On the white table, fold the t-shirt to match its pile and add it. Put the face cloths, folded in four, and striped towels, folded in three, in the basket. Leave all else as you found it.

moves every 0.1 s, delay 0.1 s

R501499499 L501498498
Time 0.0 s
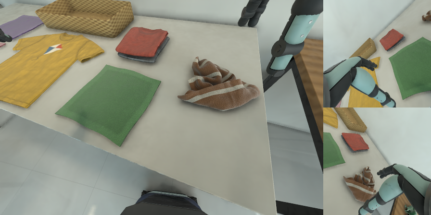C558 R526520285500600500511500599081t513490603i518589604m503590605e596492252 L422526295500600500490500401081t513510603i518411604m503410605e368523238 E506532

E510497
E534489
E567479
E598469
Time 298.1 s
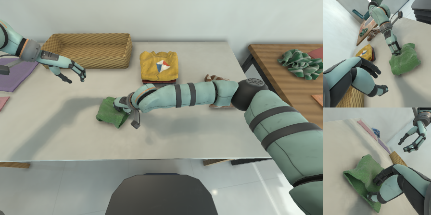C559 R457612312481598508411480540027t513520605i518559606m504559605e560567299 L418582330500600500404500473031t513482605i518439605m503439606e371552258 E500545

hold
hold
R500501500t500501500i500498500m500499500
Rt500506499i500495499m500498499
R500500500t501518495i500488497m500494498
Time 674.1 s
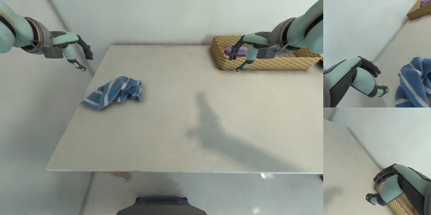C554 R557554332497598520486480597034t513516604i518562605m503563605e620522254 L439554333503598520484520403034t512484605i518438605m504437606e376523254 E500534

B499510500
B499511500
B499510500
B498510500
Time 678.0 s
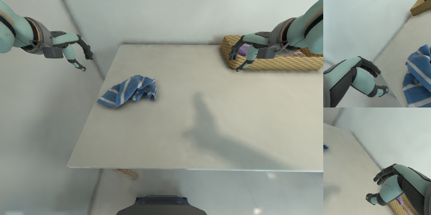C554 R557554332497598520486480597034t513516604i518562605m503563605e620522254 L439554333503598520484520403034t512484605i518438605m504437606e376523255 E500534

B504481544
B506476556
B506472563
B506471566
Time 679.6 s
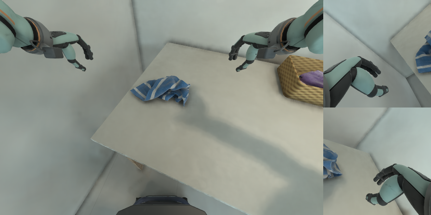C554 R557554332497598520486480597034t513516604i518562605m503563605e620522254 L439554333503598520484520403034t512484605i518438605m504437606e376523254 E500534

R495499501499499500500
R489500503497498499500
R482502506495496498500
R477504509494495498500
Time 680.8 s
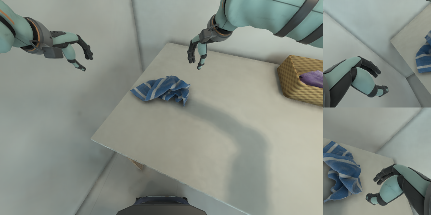C554 R525563344505599488461513591033t513517604i518562605m503563605e592525284 L439554333503598520484520403034t512484605i518438605m504437606e376523254 E500534

R469510510494492496500t500505500i500497500
R469511510494493497500t500499500i500501500
R470513509494493497500i500501500
R471514509494492497500
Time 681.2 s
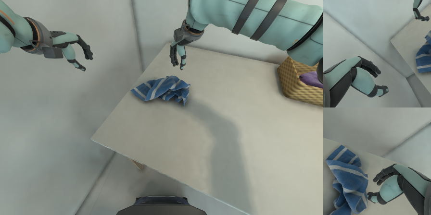C554 R513568348512597480453523585030t513519604i518561605m503562605e579527290 L439554333503598520484520403034t512484605i518438605m504437606e376523254 E500534

R473513508495493497500
R477511507496494497500
R483508505497496498500
R489505502498497499500
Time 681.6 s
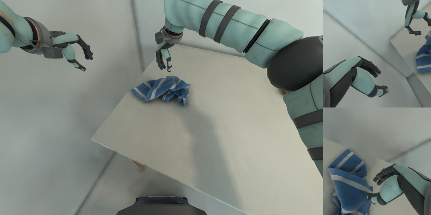C554 R501574352519594473446534577032t512517604i518562605m503562605e558532294 L439554333503598520484520403034t512484605i518438605m504437606e376523254 E500534

R496502500
R500499499
hold
hold
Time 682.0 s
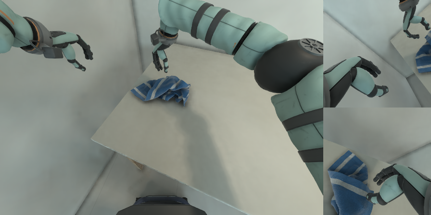C554 R499575352520594472445534576032t512517604i518562605m503562605e555533294 L439554333504598520484520403034t512484605i518438605m504437606e376523254 E500534

hold
hold
R502499498
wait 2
R502498498
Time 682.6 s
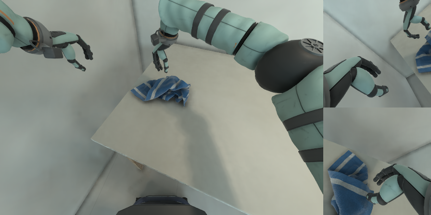C554 R500575352520594472445534576032t512517604i518562605m503562605e556533294 L439554333504598520484520403034t512484605i518438605m504437606e376523254 E500534

hold
hold
R501499500500501500500
R501499501499502499500
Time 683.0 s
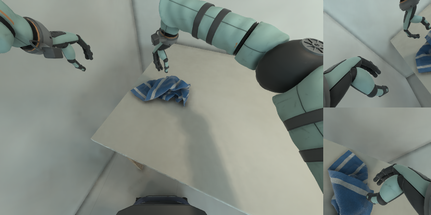C554 R500575352520594472445534576032t512517604i518562605m503562605e556533294 L439554333504598520484520403034t512484605i518438605m504437606e376523254 E500534

R501499502498503499500
R501500503498504499500
R501502504498505498500
R502503504497506498500
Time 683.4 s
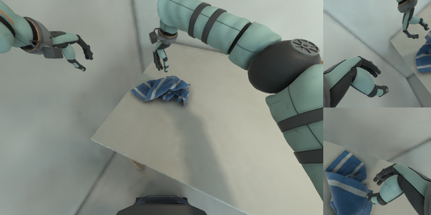C554 R500576354520592468451538578032t512517604i518562605m503562605e550533294 L439554333503598520484520403034t512484605i518438605m504437606e376523254 E500534

R502504503497506498500
R502505501498506498500
R502506500498506498500
R502507500497506498500t500499500i500501500
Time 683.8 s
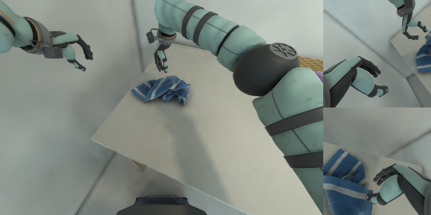C554 R500579356519590461459543581032t512517604i518562605m503562605e544535293 L439554333503598520484520403034t512484605i518438605m504437606e376523254 E500534

R502508499497505499500
R502509497498504499500
R502511496
R502512496
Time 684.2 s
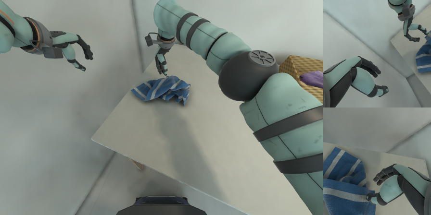C554 R500584356518588457465547581033t512517604i518563605m503562605e539537293 L439554333504598520484520403034t512484605i518438605m504437606e376523254 E500534

R503510496
R502507495
R502503496
hold
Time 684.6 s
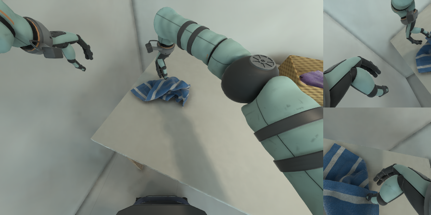C554 R501587356519588457465547581033t512517604i518563605m503562605e541539293 L439554333504598520484520403034t512484605i518438605m504437606e376523254 E500534

hold
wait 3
R502498496
hold
hold
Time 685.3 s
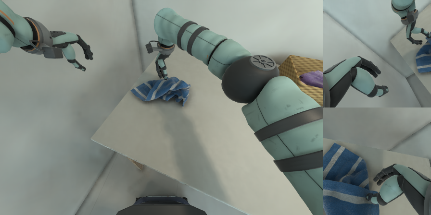C554 R501587356519588457465547581033t512517604i518563605m503562605e542539294 L439554333504598520484520403034t512484605i518438605m504437606e376523254 E500534

hold
R502499495500501500500t500501500
R503500494t501506500i500497500m500498500
R504500494t500500501i500500501m501500500
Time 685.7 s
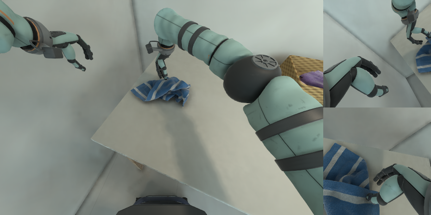C554 R501588355518588457466547581032t512517604i518562605m503562605e544539294 L439554333504598520484520403034t512484605i518438605m504437606e376523254 E500534

R504499495t501504500i500497500m500498500
R503498495t500500501i500498500
R502499495501501501500t500503499i500497499m500499500
R503499496t500508498i500494499m500497500
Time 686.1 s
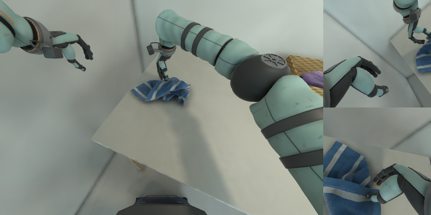C554 R502588354518589457466546582027t513520605i518560605m503560605e548539295 L439554333504598520484520403034t512484605i518438605m504437606e376523254 E500534

R503498496t500502500i500496500m500496500e501497500
R502497495t500501500i500499500m501500500
R502496496t500498501m500499500
R502496496
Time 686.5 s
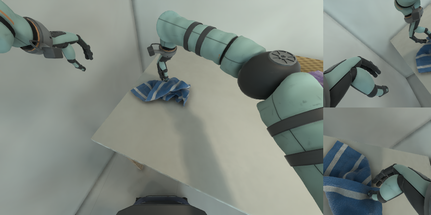C554 R502588353517589458466546582020t513524604i518556605m504558605e551537295 L439554333504598520484520403034t512484605i518438605m504437606e376523254 E500534

R502496496t500503500i500497500m500498500
R502495497t500501500i500500501
R501495498t500504500i500497500m500496500
R501495498i500496500m500496500
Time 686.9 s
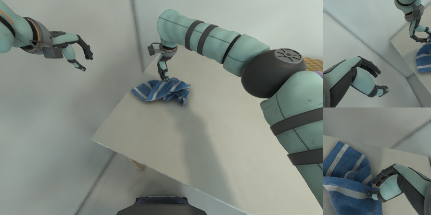C554 R502587352517589458466546582018t513525604i518556605m504556605e551537295 L439554333504598520484520403034t512484605i518438605m504437606e376523254 E500534

R501495498t500503500i500495500m500496500
R502495498t500504500i500496500m500496500
R502495499i500495500m500496500
Rt500504500i500495500m500496500
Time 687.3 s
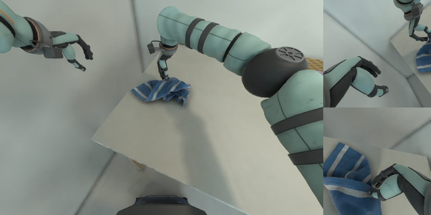C554 R503585352517589458466546582009t513529604i518550605m504551605e551536295 L439554333504598520484520403034t512484605i518438605m504437606e376523254 E500534

R501498498t500504500i500495500m500496500
Rt499504500i500495500m500495500
Rt499504500i500495499m500495500
Rt500504500i500494499m500495500
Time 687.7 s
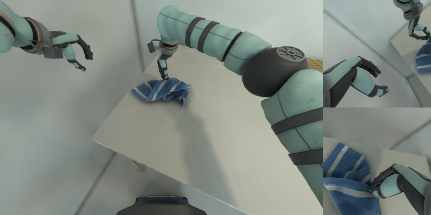C554 R502585352517589458466546582000t513533604i518544606m504546605e551536295 L439554333504598520484520403034t512484605i518438605m504437606e376523254 E500534

Rt500505500i500495499m500495500
Rt500506500m500494500
Rt500507499
Rt501509497i499494498m500497498
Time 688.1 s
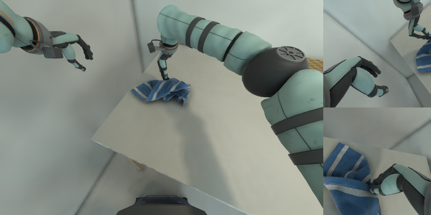C554 R502585352517589458466546582000t512534606i518542605m503540606e551536295 L439554333504598520484520403034t512484605i518438605m504437606e376523254 E500534

Rt502517494i498489495m500494497
Rt503522492i498486493m501493496
R501498499
hold
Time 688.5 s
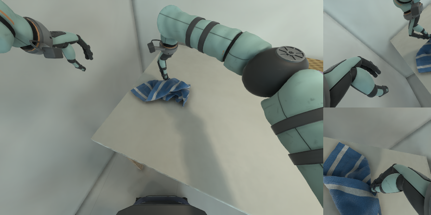C554 R502585352517589458466546582000t511537605i517541605m504538605e551536295 L439554333504598520484520403034t512484605i518438605m504437606e376523254 E500534

hold
hold
R501497498501499500500
R500496498t502519492m499495497
R500494498502498501500t501514495i500490496m499498498
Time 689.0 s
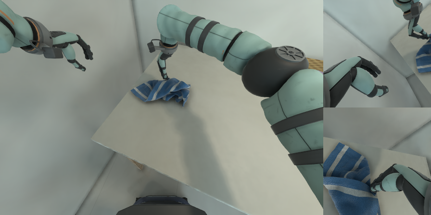C554 R502584352518589458465545582000t512537605i517542605m505538605e551536294 L439554333504598520484520403034t512484605i518438605m504437606e376523254 E500534

R501492498503497502500t501506497i500495498m499501499
R501491498504496502500t500494499i500505500m499509500
R501491497504496502500t500498500i499500500m499503501
R501491498505496502500t500494500i500504500m499507501
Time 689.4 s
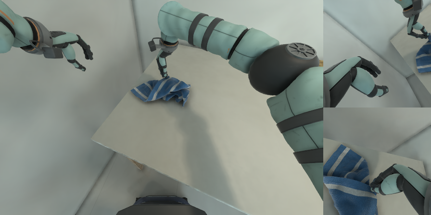C554 R502581352517592464460540582000t512535604i518545606m504544605e555534295 L439554333504598520484520403034t512484605i518438605m504437606e376523254 E500534

R501493498505496502500t500497500i500502500m500503500
R501493497504497503500t501492500i500507500m500508500
R502494497504497503500t500498500i500501500m500502500
R502494497505497503500t500494500i500505500m500506500
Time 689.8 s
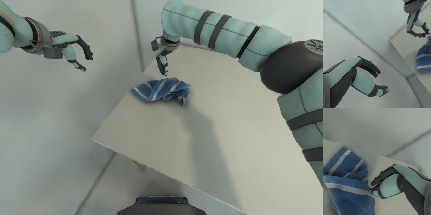C554 R502579352516595472454532583007t513529605i518549606m503550605e561533294 L439554333504598520484520403034t512484605i518438605m504437606e376523254 E500534

R501494497505497504500t500498500i500502500m500501500
R501494497504497503500t500494500i500507500m500506500
R502494496504497503500t500499500i500502500m500501500
R502495495505497503500t500494500i500506500m500506500
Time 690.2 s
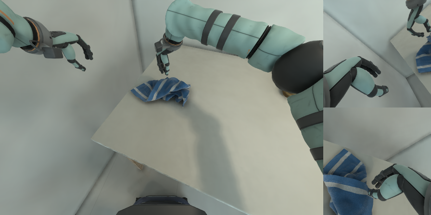C554 R502577351512597479449524582016t512525605i518554606m503554605e566533294 L439554333504598520484520403034t512484605i518438605m504437606e376523254 E500534

R502496496505497503500t500498500i500501500m500501500
R502496496505497503500t500494500i500505500m500505500
R502496495504497503500t500499500i500501500m500501500
R502496495504497503500t500495500i500505500m500505500
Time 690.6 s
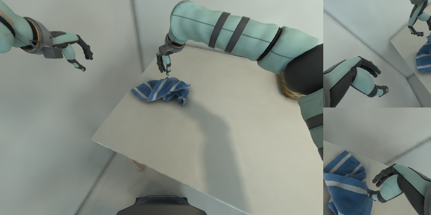C554 R502576350509599487444516581024t512521605i518558606m503557605e572533293 L439554333504598520484520403034t512484605i518438605m504437606e376523254 E500534

R502497495504498503500t500499500i500501500m500501500
R502498496503499502500t500496500i500503500m500503500
R501499498501499501500m500502500
hold
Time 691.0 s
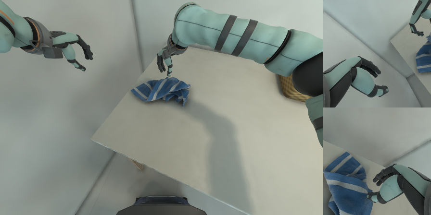C554 R503576349506599492442510581030t512518605i518561606m503560605e575534292 L439554333504598520484520403034t512484605i518438605m504437606e376523254 E500534

R501498498
R501498498
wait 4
R500498500
hold
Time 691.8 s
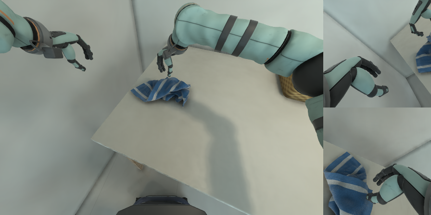C554 R503576349506599491442511580032t512517605i518561606m503561605e575534292 L439554333504598520484520403034t512484605i518438605m504437606e376523254 E500534

hold
hold
R500499498500499500500
R499499498499498499500
R498499499498496498500
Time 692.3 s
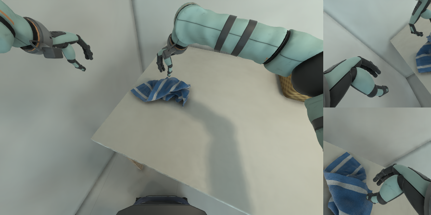C554 R502576349507599491441511580032t512517605i518561606m503561605e574534292 L439554333504598520484520403034t512484605i518438605m504437606e376523254 E500534

R496499499498495498500t501501500
R496500498497495498500
R496501498497494497500
R496501498497493497500
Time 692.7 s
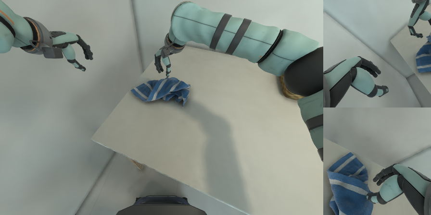C554 R500577349511599488436517575031t513518605i518561606m503561605e570535293 L439554333504598520484520403034t512484605i518438605m504437606e376523254 E500534

R496502498496494497500
R497503499496494496500
R498504499497493496500
R499504499497494497500
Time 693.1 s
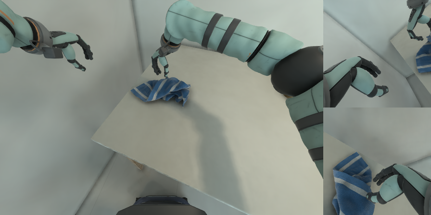C554 R499578349518597484429524566031t513518605i518561606m503561605e564536294 L439554333503598520484520403034t512484605i518438605m504437606e376523254 E500534

R500505499496495496500
R500508499496497495500
R500511500496499495500
R500511500496500495500
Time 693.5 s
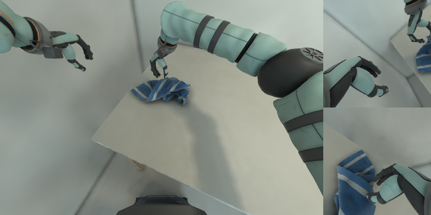C554 R498581349525595480427532560031t513518605i518561606m503561605e559537295 L439554333503598520484520403034t512484605i518438605m504437606e376523254 E500534

R501509499496500495500t500501500i500499500m500498500
R503505497
R505502495500500499500m500499500
hold
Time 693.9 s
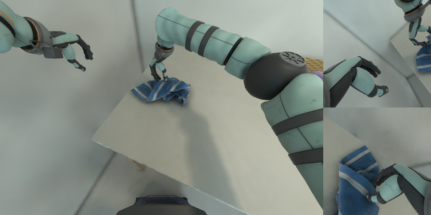C554 R499586349531592474429540558029t513519605i518560606m503560605e555539295 L439554333504598520484520403034t512484605i518438605m504437606e376523254 E500534

hold
hold
hold
hold
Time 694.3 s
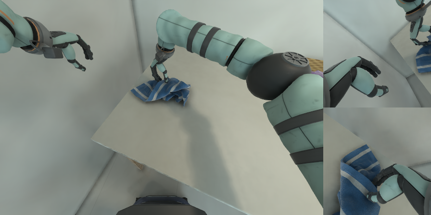C554 R499586348531592475429540558029t513519605i518560606m503560605e555539295 L439554333504598520484520403034t512484605i518438605m504437606e376523254 E500534

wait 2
Rt500501500i500498500m500499500
R503499496502500503500
R504500495505500507500t500508498i500494498m500497499
R504500495506500508500t501514496i499490497m500495498
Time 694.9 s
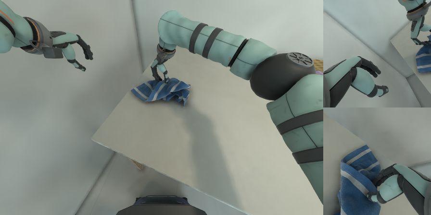C554 R500586348526594478428534560024t513521604i518557605m503559605e561539295 L439554333504598520484520403034t512484605i518438605m504437606e376523254 E500534

R503500497506500508500t501516495i499489497m500494498
R502500498507500508500t501511497
R502500498507500508500m500497500e518505498
R502499498506500508500t500504499i500497499m500497500
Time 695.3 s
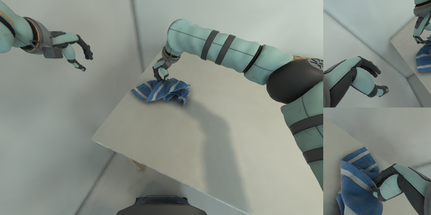C554 R500587347516598487425521562004t514534601i517548603m503553603e568541294 L439554333504598520484520403034t512484605i518438605m504437606e376523254 E500534

R502499498505500508500t500505499i500496499
R501498498503500505500t500505499i500495499m500498500
Rm500498500
Rt500502500i500496499
